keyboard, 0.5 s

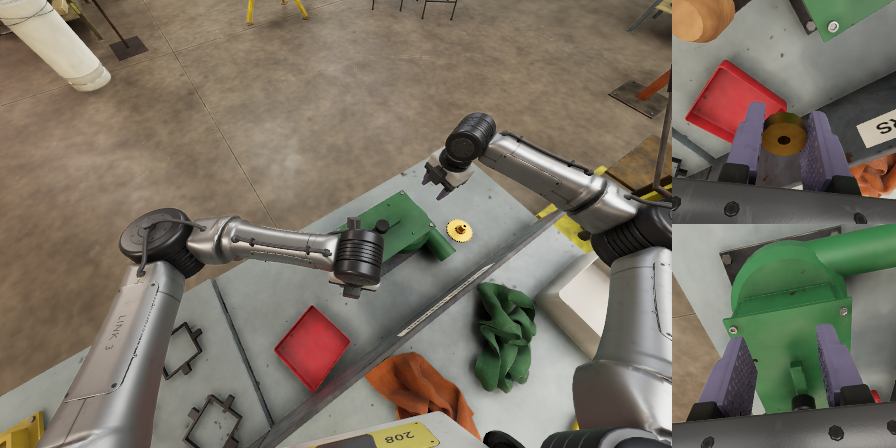R 276 513 358, 0 100 0, 54 0 -84, 49. L 37 514 104, 0 100 0, 98 0 -19, 30. Base. Camera 753, 0 90 43, 100 0 0

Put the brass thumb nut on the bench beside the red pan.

R> a72 f3 s45 q1 L> a7 f74 s23 x3
